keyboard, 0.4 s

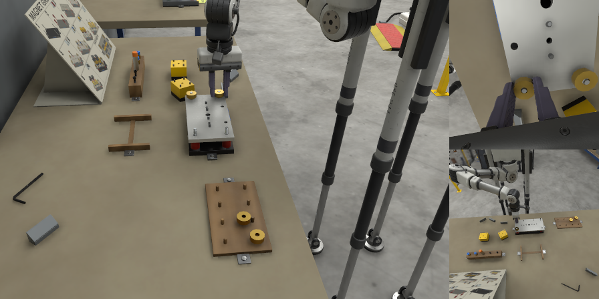R -6 541 1030, 0 100 0, -98 0 -18, 25. Base. Camera 608, 1 58 81, 100 -2 0

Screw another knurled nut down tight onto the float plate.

> z15
